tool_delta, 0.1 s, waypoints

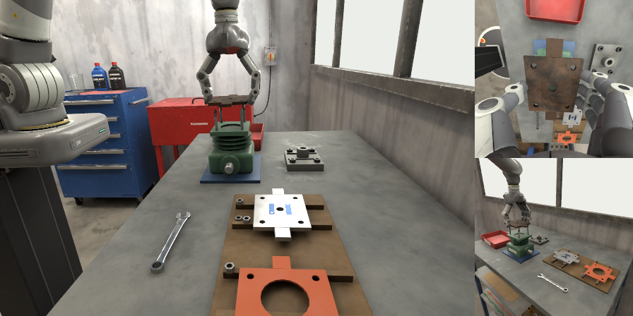R -22 95 752, 0 100 0, 100 0 -9, 94, tips 0 -62 176, 30 55 178, 0 55 178, -30 55 178. Camera 308, -2 35 94, 100 5 0

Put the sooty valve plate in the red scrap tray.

R623498495500500500486t500528498i500482499m500484499r500483499
